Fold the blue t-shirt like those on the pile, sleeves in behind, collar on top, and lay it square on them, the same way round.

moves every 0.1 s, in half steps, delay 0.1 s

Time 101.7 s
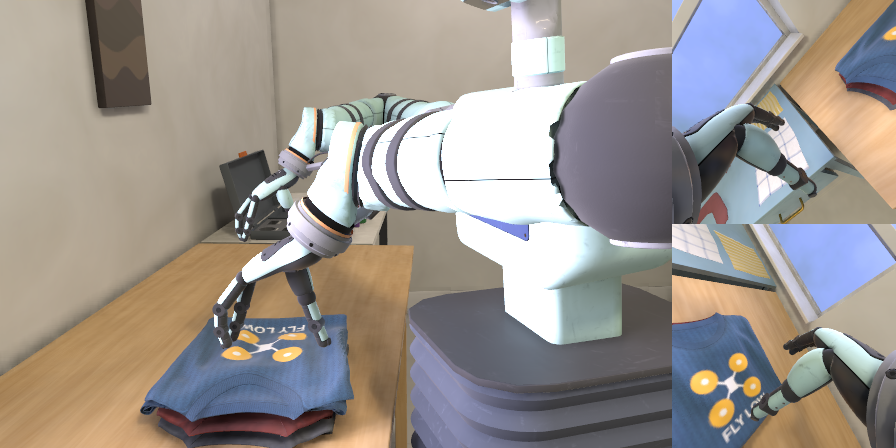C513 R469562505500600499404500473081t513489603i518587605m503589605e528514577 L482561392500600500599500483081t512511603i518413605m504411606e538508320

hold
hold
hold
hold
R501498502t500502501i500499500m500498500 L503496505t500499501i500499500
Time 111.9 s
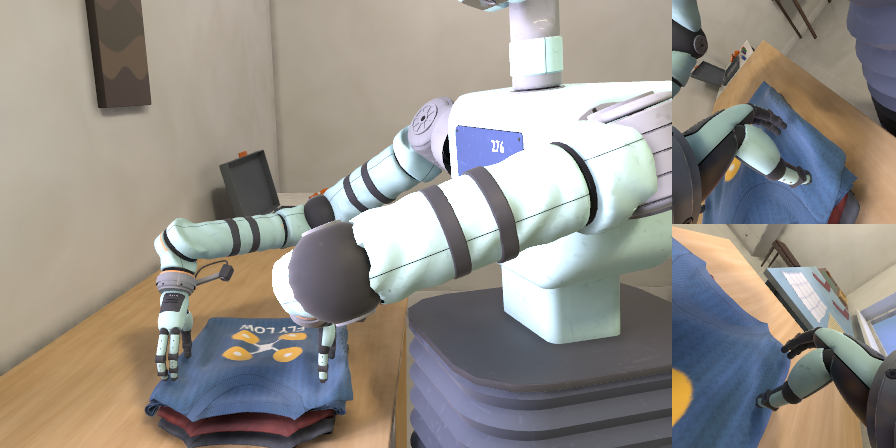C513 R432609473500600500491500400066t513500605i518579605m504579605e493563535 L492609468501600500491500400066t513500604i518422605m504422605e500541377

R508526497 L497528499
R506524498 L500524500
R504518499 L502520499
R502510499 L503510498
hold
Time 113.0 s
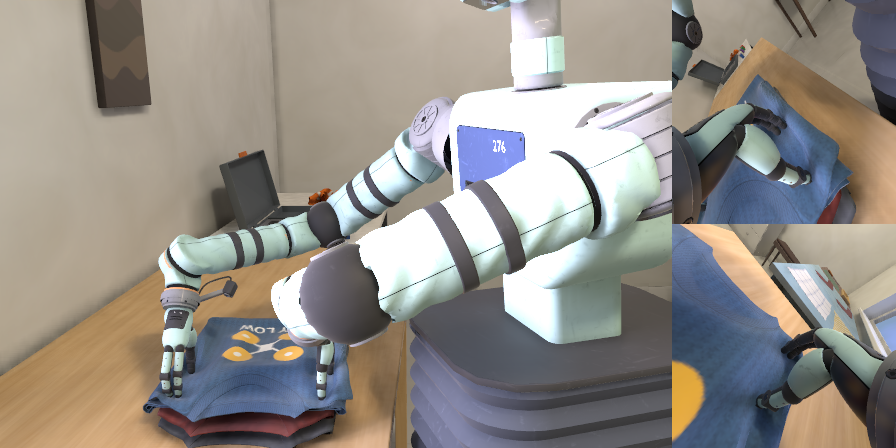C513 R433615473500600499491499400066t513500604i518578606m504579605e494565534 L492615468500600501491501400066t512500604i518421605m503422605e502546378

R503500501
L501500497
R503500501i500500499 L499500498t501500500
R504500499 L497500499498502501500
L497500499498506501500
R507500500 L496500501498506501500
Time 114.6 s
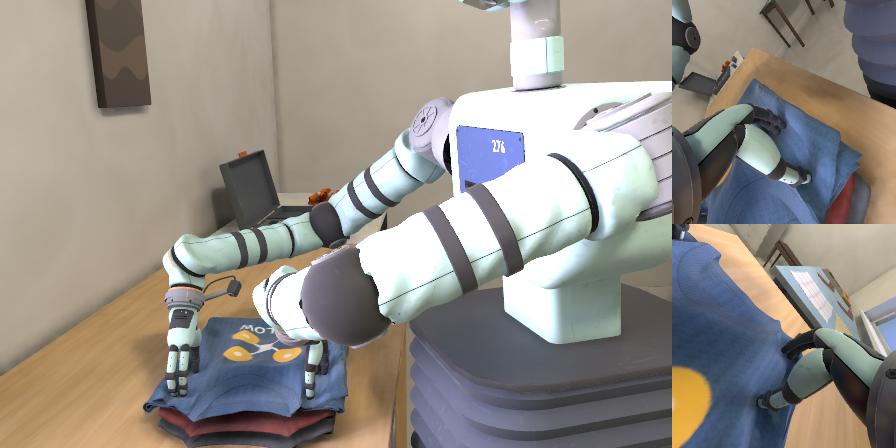C513 R435615473500600499492499400066t512500604i517578605m503578605e496565535 L488615469500600500480500402067t513500604i518421605m503421605e502547381

Lm499500501
Lt499502500
Rt502501500 Lt500498500i500506501m500503501
Rm501500500 L499500498t501490500i499510500m500505500
L497500499498502501500t501481500i499515500m500508500
Rt502500500 L496500498498504501500t501479500i499515500m500508500
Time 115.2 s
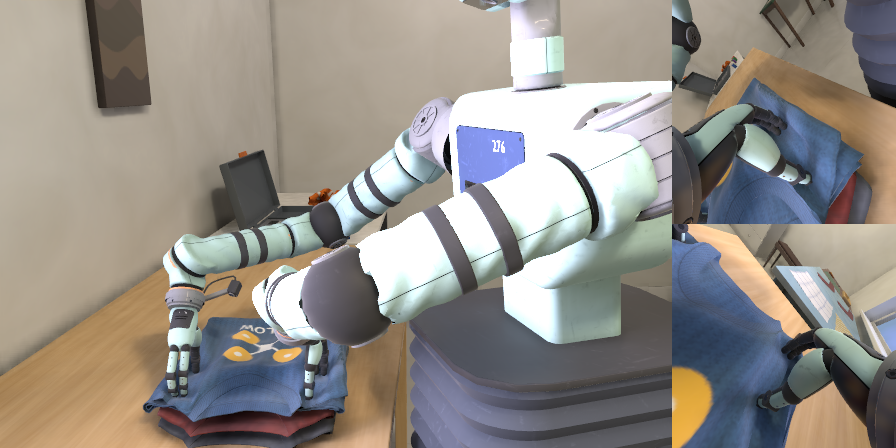C513 R435615473500600499493499400066t512500604i517578605m503579605e496565535 L488615469500600500480500402064t512499606i518423606m504422605e502547381

L495500496t500488499i500511499m500507500
L496500498500502500500t500496499m500506500
L496500498500504500500t500495497i500512498m499512499
Lt500498499i500508500m499510500
Lt499500499i500505500
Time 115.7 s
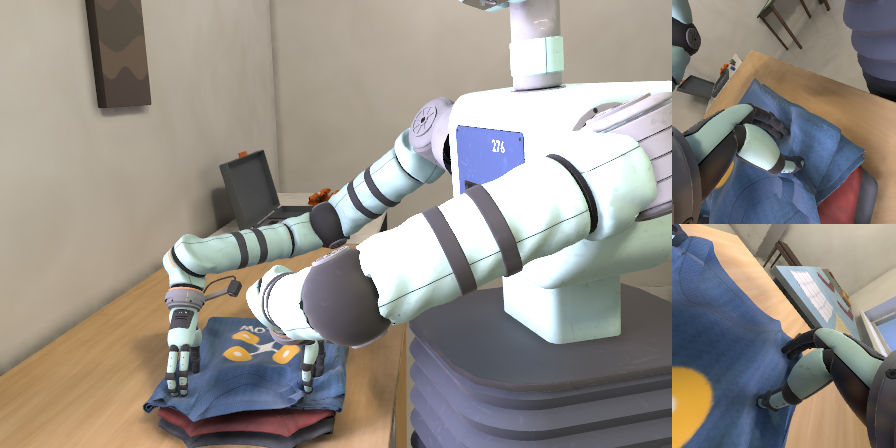C513 R435615473500600499493499400066t512500604i517578605m503579605e496565535 L486615469500600500476501403036t514482605i517437605m504432605e502548382

L501500497i500502500m500504500
Li500502500m500504500
Lt500501500
Lt500502500m500503500
Rt502500501
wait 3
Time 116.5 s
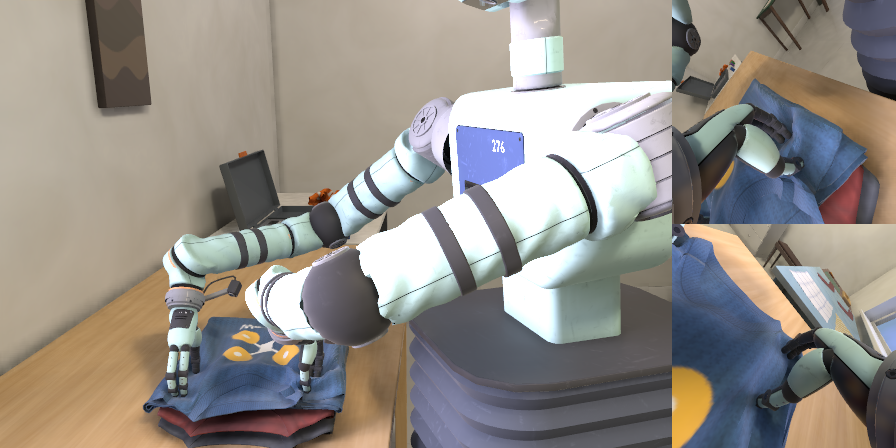C513 R435615473500600499493499400066t513500605i517578605m503579605e496565535 L486615469500600500476501403031t513484604i517442605m503438605e502548382

Li501500500
Rt503500500 L501500494t500502501i500497500m500499500
Rt501501500i500496501m500499500 Lt500503501i500494500m500497500
Rt500505501i500493501m500497500 Li500494500m500497500
Rt500508501i500492501m500496500 Lt500502500i500494500m500498499
Rt501507500 Lm500498500
Rt501505500i500497500m500498500 Li500496500
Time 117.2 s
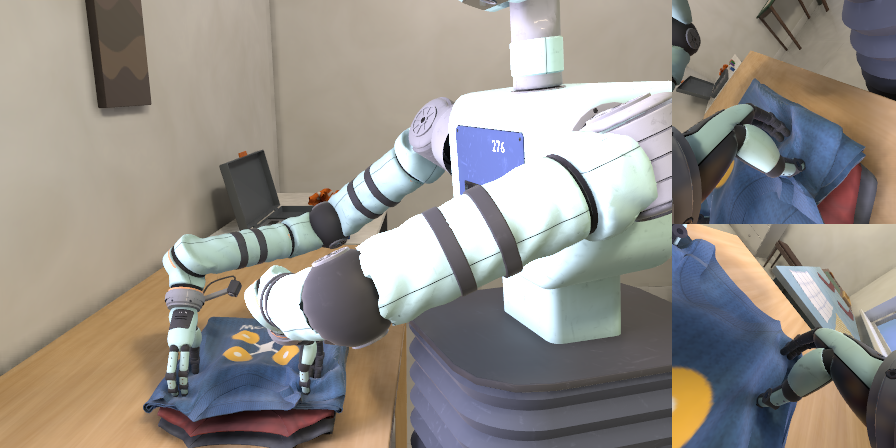C513 R435615473500600500493500400061t512502605i517574606m503577605e496565535 L486615469500600500476500403038t513486605i517437605m504435605e502548382

Lt500502500i501496500
Rt500501500m500498500 L503500498t500504500i501494500m500497500
Li501494500
Rt500499500i500500499m500499500 Lt500504500m500496500
Lt500503500i500495501
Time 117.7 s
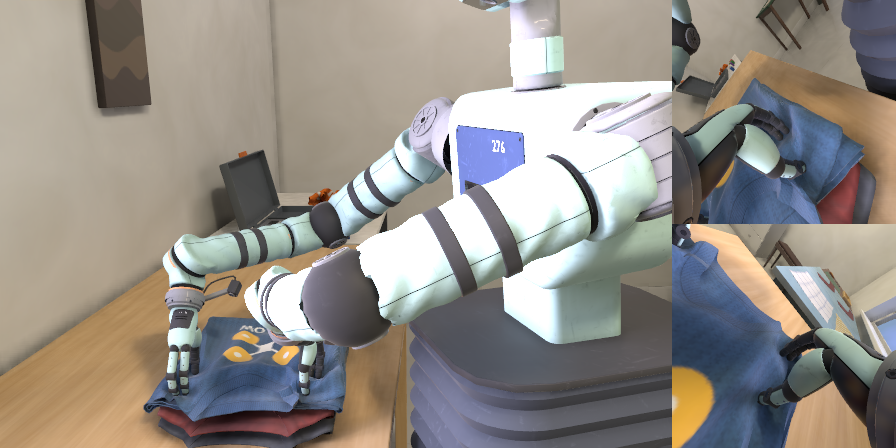C513 R435615473500600500493500400058t512504605i517572606m503576605e496565535 L486615468500600500476500403044t513489604i518432605m504433605e502548382

Rt501499500 L503500498t500505500i500494501m499495501
Lt500504500i500495501m499496501
Rt501499499 L503500498t500506500i500493500m499493501
Ri500501500
L504500499t500507499i500491499m500492500
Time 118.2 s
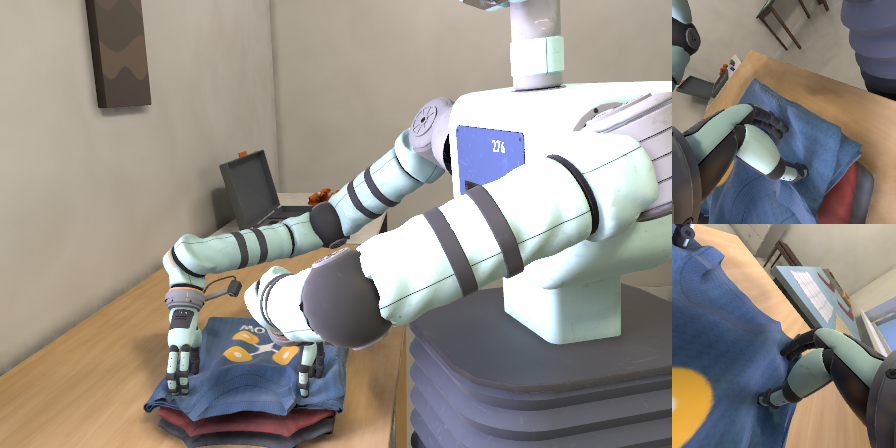C513 R435615473500600500493500400059t512502605i517572605m503576605e496565535 L486615468500600500476500403055t512495604i518427606m503428605e502548381

Ri500499500m500498500 L506500498m500493500
Rt500501500 Lt500507500i501492499m500491500
Rm500497500 L505500497t500505500m500492500
Lt501506500i501494499m500491500
Ri500498500 Lt501505499m500492499
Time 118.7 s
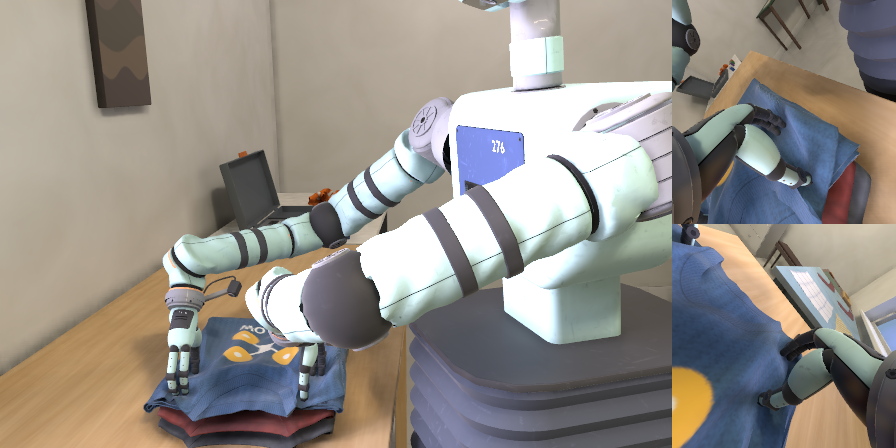C513 R435615473500600499493499400059t512502604i517572605m503575605e496566535 L487615467500600500476500403070t512502604i518418605m503421605e502548381

L503500498t501505499i500495499m500492499
Li500497500
L504498499t500502500i500499500m501495500
Rt501501500 L504498499t500500501i500501501m501497501
Lt500499501i500502501m501499501
Lt500492502i500505502m500502501
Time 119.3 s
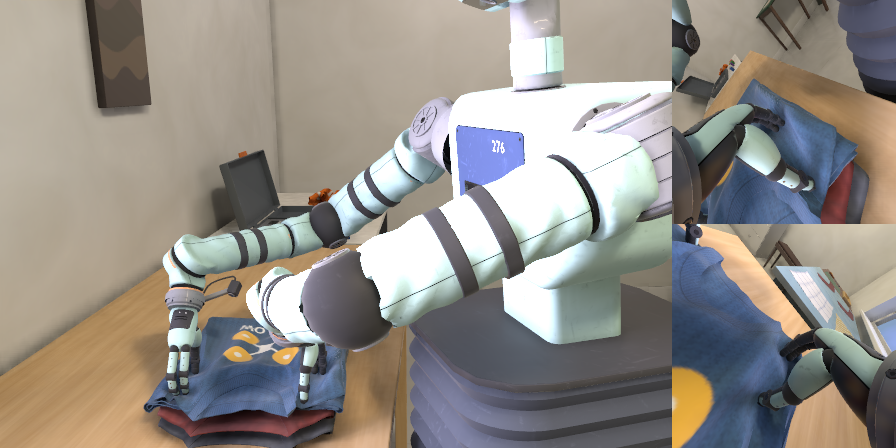C513 R435615473500600499493499400058t512502604i517571605m503574605e496566535 L487615467500600500476500403080t513507604i518414604m504414605e502548380

Rt500501500 Lt500486502i499509502m500505501
R503494501i500500501 L503496498t500489501i500507501
R502488499i500501500 L503490498t500498500i500501500m500501500
R502480499t501497500i500507500m500504500 L503484498t500509499i500495499m500498500
R502474499m500504500 L503480498m500500499
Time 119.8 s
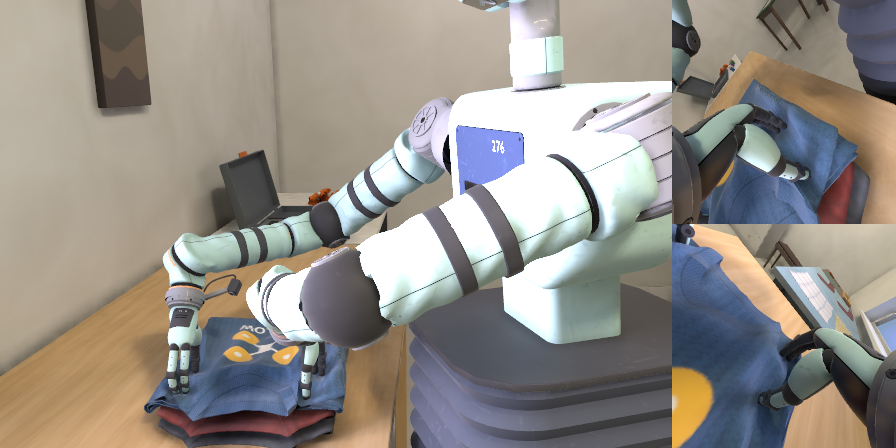C513 R435614473500600500493500400057t512503604i517571605m503574605e496565536 L487614467500600500476500403064t513496606i518421606m504417606e502547380

R502472499t501496500i500507500m500506500 L503476498t500509499i500495499m500497500
R503470498i500503500m500501500 L504474499
R504468499t500496500i500504500m500504500 L504472499
R503468501t500499500i500501500m501500500 L502470499
R504468502500502500500t500497500i500503500m500504500 L503470498500498500500t500501500i500499500
